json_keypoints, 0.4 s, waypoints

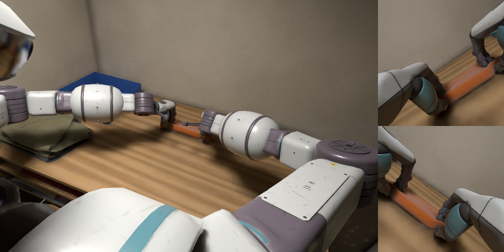R 857 -65 38, 27 8 -96, 95 15 28, 14, tips 22 36 154, 30 71 155, 6 69 155. L 856 118 40, 28 -5 -96, -96 7 -28, 12, tips 22 -36 154, 30 -69 155, 6 -68 155. Base. Camera 19 -249 683, 77 24 -58, 36 -93 9
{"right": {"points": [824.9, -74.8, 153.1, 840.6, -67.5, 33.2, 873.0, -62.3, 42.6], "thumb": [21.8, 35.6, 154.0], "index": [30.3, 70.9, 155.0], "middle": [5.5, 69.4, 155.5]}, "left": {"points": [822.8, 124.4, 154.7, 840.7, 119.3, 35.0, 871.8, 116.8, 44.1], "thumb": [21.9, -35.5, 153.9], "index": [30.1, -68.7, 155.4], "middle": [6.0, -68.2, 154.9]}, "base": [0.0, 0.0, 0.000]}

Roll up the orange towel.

{"right": {"points": [829.2, -74.6, 155.8, 849.4, -66.6, 37.4, 868.5, -63.6, 42.5], "thumb": [21.8, 50.5, 151.0], "index": [29.2, 62.5, 152.8], "middle": [6.3, 63.6, 153.5]}, "left": {"points": [825.7, 124.7, 156.1, 847.3, 119.6, 37.8, 867.0, 118.1, 43.2], "thumb": [21.9, -40.7, 152.9], "index": [30.1, -67.2, 154.0], "middle": [5.8, -64.7, 154.3]}, "base": [0.0, -0.1, 0.000]}
